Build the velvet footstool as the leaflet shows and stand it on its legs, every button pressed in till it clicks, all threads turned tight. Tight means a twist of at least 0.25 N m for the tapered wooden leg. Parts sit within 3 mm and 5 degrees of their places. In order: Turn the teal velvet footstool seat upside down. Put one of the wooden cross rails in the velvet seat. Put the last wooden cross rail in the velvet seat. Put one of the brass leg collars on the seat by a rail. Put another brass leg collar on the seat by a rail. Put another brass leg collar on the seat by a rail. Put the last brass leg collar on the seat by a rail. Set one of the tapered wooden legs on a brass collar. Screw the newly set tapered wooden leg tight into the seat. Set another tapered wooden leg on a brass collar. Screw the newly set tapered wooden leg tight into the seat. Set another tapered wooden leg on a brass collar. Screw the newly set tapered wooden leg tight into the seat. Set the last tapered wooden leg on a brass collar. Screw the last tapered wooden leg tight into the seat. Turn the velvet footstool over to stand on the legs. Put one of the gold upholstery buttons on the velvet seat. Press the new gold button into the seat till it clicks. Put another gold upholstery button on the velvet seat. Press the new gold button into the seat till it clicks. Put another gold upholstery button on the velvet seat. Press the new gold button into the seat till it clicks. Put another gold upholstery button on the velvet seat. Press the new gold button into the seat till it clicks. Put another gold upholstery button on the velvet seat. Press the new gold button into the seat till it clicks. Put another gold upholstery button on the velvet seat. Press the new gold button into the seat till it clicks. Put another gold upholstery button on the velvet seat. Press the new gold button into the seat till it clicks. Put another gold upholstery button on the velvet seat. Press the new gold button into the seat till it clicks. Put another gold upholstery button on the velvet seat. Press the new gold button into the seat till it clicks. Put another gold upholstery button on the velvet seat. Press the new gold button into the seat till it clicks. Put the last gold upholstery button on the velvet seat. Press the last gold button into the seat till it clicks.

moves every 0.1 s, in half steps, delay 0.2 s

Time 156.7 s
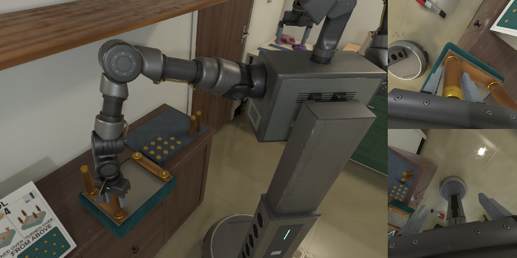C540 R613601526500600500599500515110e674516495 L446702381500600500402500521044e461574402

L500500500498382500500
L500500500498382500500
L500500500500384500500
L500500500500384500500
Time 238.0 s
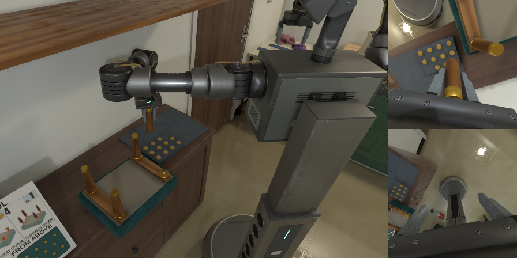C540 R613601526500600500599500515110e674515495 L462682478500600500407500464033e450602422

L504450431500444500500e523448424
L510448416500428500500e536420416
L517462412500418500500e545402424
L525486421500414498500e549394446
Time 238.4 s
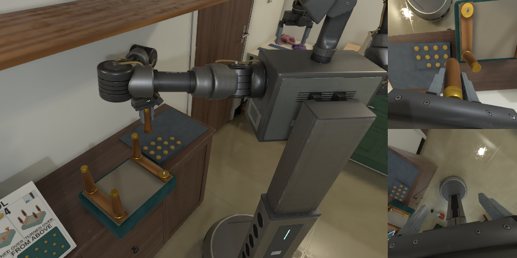C540 R613601527500600500599500515110e674515495 L462673466500600500423500436033e453594410

L528510431500410498500e541420462
L528528441500408500500
L529534451500408500500
L528534455500408500500
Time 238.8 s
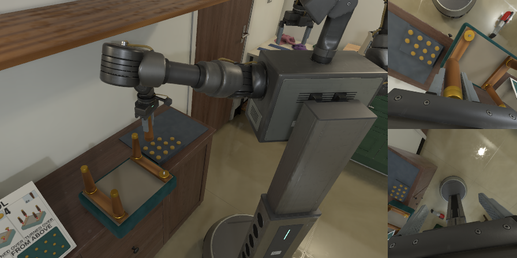C540 R614601526500600500599500515110e674516495 L467672450500600500475500403033e462575397

L528532459500408500500
L529528465500410500500
L528526470500410500500
L524526474500408500500e501508496
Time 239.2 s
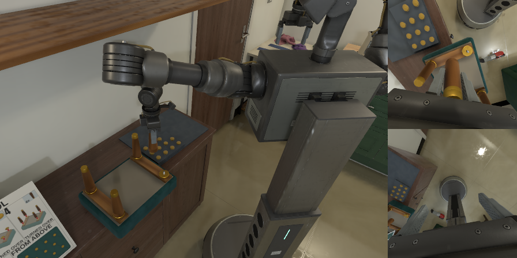C540 R613601526500600500599500515110e674515495 L472679441500600500539500408033e465573393

L523528478500408498500e499510496
L521526481500408498500e497502505
L520526483500408500500e490482530
L518524485500408500500e486474545
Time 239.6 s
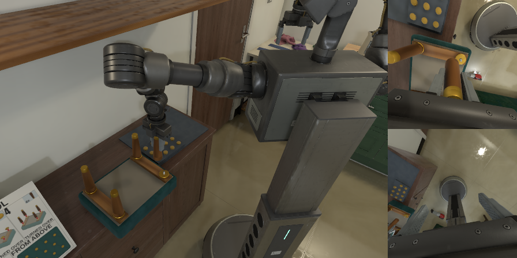C540 R614601526500600500599500515110e674515495 L478685436500600500586500450033e466573392

L518524487500408500500e485482545
L517522489500408500500e488500526
L515522490500408500500
L511522492500408500500
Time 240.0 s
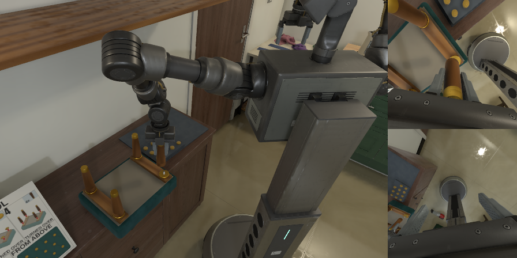C540 R614601526500600500599500515110e674515495 L481690433500600500599500512033e463570399

L509522493500410500500
L507520495500424500500
L506516497500444500500
L504510499500468500500
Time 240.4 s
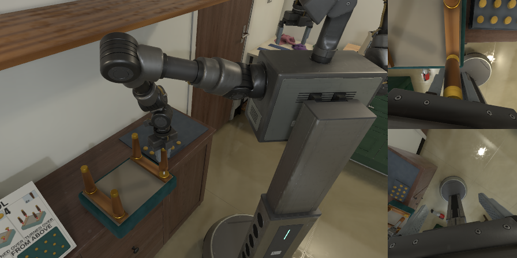C540 R613601526500600500599500515110e674516495 L483695431500600500572500569033e461573403

L502504500500486500500
hold
hold
hold
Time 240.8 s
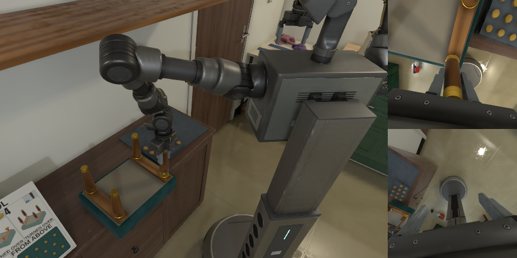C540 R614601526500600500599500515110e674516495 L484697431500600500557500582033e459575404

L500500500
L500502500
L500504500
L502506500
L502508500
L500510500
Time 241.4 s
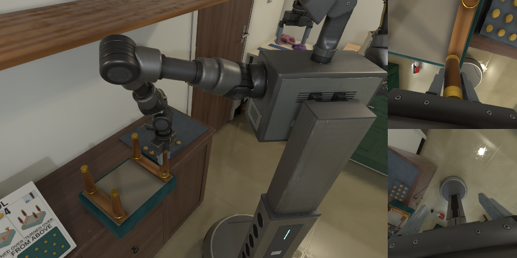C540 R614601526500600500599500515110e674516495 L484697431500600500557500582033e459575404

L500510500
L500510500
L500510500
L500510500
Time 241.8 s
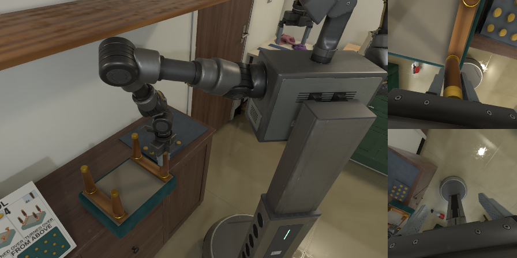C540 R614601526500600500599500515110e674516495 L484699431500600500557500582033e458577405

L502510500
L502510500
L500508500
L500498500
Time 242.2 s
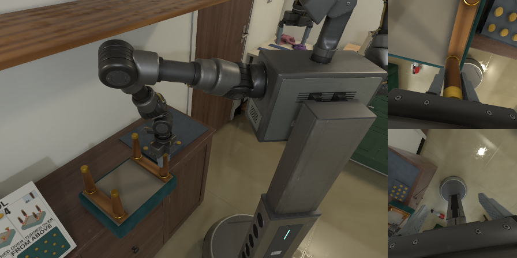C540 R613601526500600500599500515110e674516495 L484701431500600500557500582033e457579406

hold
L502500500
hold
hold
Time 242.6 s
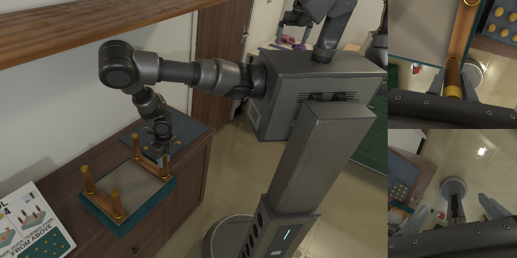C540 R614601526500600500599500515110e674516495 L484702431500600500557500582033e457579406

hold
L502500500500544500500
L502500500500588500500
L502500500500610500500
L502502500500612500500
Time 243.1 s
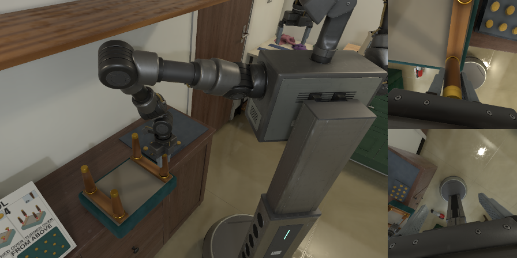C540 R613601526500600500599500515110e674516495 L484702431500600500572500570033e457579406

L502502498500612500500e502506490
L502502498500612500500
L502502498500614500500
L500502498500614500500
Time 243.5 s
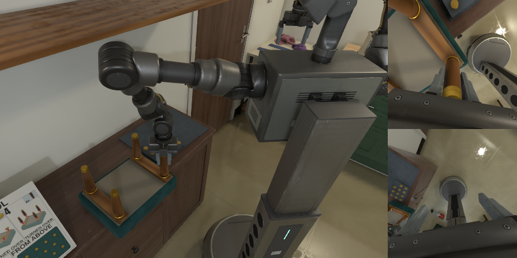C540 R614601526500600500599500515110e674516495 L484702431500600500600500499033e457580405

L500502498500614500500e503508491
L500502498500614500500
L500502498500614500500
L500502500498614500500
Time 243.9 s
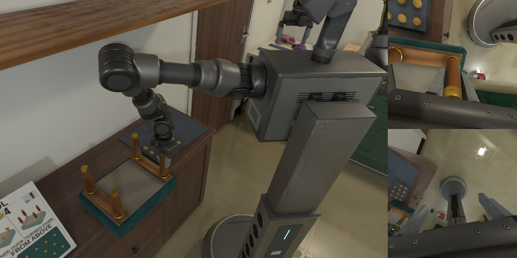C540 R614601526500600500599500515110e674516495 L484702431500600500569500428033e458580404

L500502500498612500500e499508494
L500502500500612500500
L500502500500614500500
L500502500500614500500
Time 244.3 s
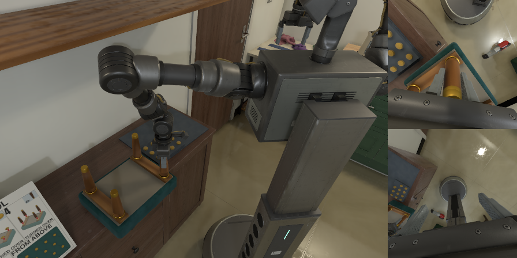C540 R614601526500600500599500515110e674516495 L484702431500600500496500400033e458581402

L500500500500614500500
L500500500500612500500e503508493
L500500500500612500500
L500500502500614500500
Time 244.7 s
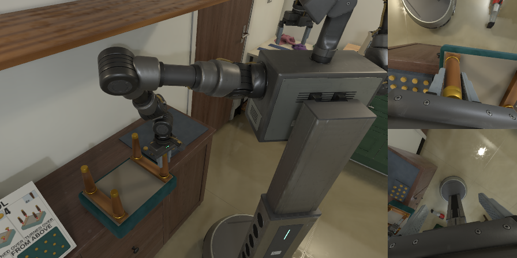C540 R614601526500600500599500515110e674515495 L484702431500600500426500433033e459582401

L500500502500614500500e501508496
L500500502500612500500
L500500502500612500500
L500500502500612500500e503506491
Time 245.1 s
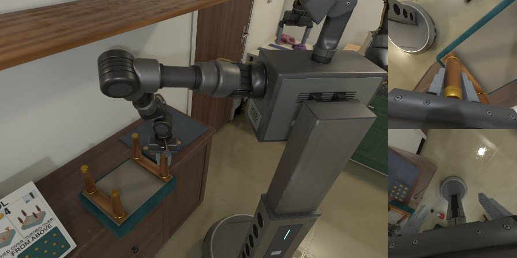C540 R613601526500600500599500515110e674515495 L484702431500600500400500506033e459583400

L502500502500614500500
L502500502500606500511
L502500502500570500500
L502500502500528500500
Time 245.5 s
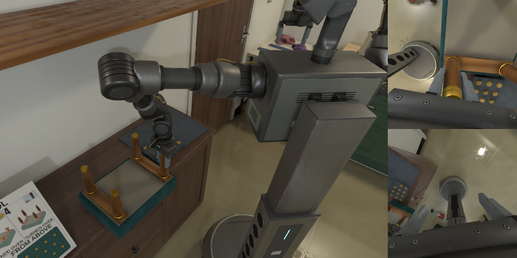C540 R613601526500600500599500515110e674516495 L484702431500600500434500575033e459584398

hold
L500500500500494500500
L500500498500456500500
L500500498500414500500
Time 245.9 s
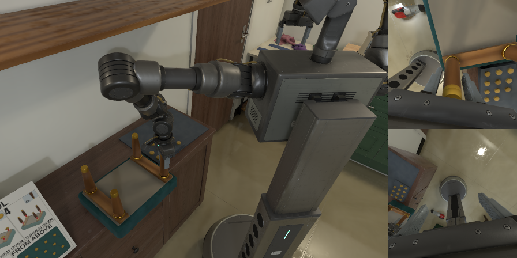C540 R614601526500600500599500515110e674516495 L484702431500600500451500587044e459584398

L500500500500392500500e498498502
L500500502500388500500
L500500500500388500500
L500500500500388500500
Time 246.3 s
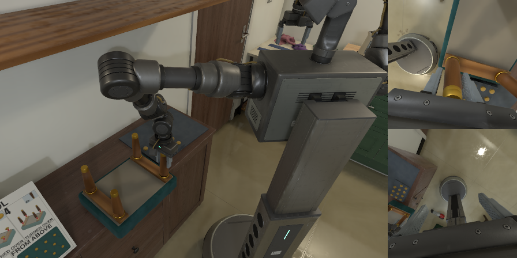C540 R614601526500600500599500515110e674516495 L484702431500600500411500546044e459584399

L500500500500386500500e500496500
L502500500500386500500
L500500500500386502500
L500498498500386500500
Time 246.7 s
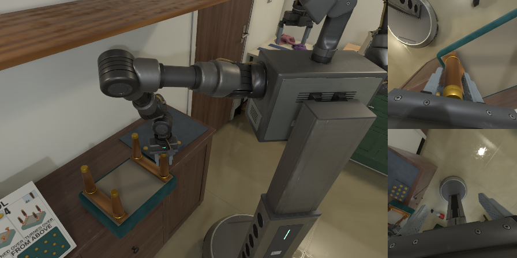C540 R614601526500600500599500515110e674515495 L484702431500600500405500469044e459583400

L500500500500388500500
L500500500500388500500e499498504
L502500502500388500500
L500498500500386500500
